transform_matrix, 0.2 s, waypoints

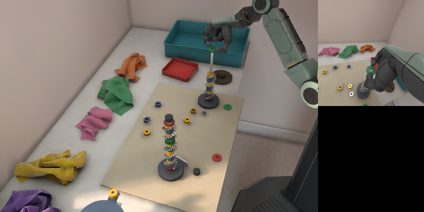R 203 -474 292, 40 1 -92, 7 -100 2, 16, tips 22 31 129, 23 79 131, 8 54 76, -13 51 67. Camera 879 333 960, -34 -65 -68, -86 50 -5
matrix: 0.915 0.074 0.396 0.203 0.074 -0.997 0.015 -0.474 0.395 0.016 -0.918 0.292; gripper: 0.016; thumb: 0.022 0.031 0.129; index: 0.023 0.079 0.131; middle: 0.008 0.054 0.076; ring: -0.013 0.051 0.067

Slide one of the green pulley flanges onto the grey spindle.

matrix: 0.915 0.073 0.396 0.203 0.074 -0.997 0.014 -0.474 0.396 0.017 -0.918 0.287; gripper: 0.001; thumb: 0.022 0.035 0.127; index: 0.024 0.073 0.128; ring: -0.013 0.051 0.068
